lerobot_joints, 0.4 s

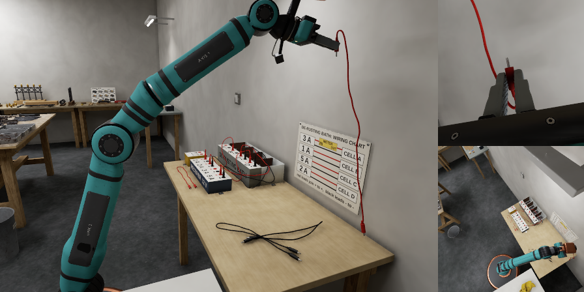R joints 26 13 42 -7 53 6, 790 -371 685, 81 -49 -31, 52 86 0, 11. Camera 76 -890 619, 51 81 -28, 85 -53 1
{"j1.pos": 25.6, "j2.pos": 12.9, "j3.pos": 42.4, "j4.pos": -6.6, "j5.pos": 52.7, "j6.pos": 5.7, "grip.pos": 10}

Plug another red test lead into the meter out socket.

{"j1.pos": 25.6, "j2.pos": 13.0, "j3.pos": 42.4, "j4.pos": -6.6, "j5.pos": 52.6, "j6.pos": 5.7, "grip.pos": 0}
